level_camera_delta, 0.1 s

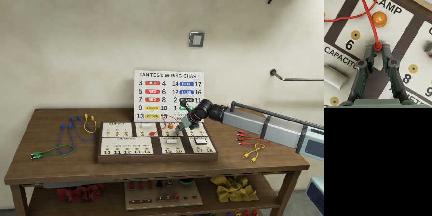R 165 806 1239, -38 81 44, 76 0 65, 14. Base. Camera 884, 4 49 87, 100 -9 0

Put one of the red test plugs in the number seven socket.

R499515501498500498486 B500500500
